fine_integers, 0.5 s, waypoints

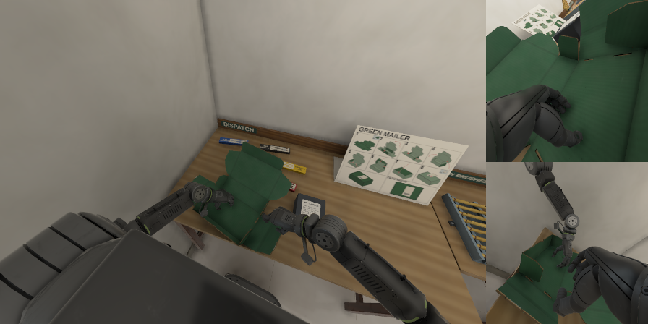R 344 18 153, 5 26 -97, 17 95 26, 19, tips 14 17 91, 14 61 92, 5 36 62, -8 33 55, -18 33 50. L 396 244 15, -1 -2 -100, -72 69 -1, 43, tips 13 -12 105, 18 -68 105, 3 -67 105, -10 -69 102, -23 -71 92. Base. Head 24 49. Camera 120 29 731, 60 26 -76, 40 -92 0
34411,1843,15310,2726,30789,4098,1893,1368,1698,9087,1374,6058,9178,530,3644,6201,-831,3336,5489,-1809,3300,4981,39572,24353,1494,12263,-28693,280,4329,1334,-1207,10451,1804,-6848,10515,303,-6744,10506,-1023,-6891,10173,-2275,-7121,9171,0,0,0,4108,8638

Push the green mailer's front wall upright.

34506,1924,15259,2731,30801,4084,8060,1331,-951,10375,1736,8903,10475,344,8596,10597,-1090,8459,10365,-2406,8161,8879,39408,24432,635,12253,-28680,390,5066,1057,-620,10465,1809,-6854,10512,414,-7051,10610,-1020,-6906,10175,-2272,-7120,9172,-23,-2,0,4109,8638
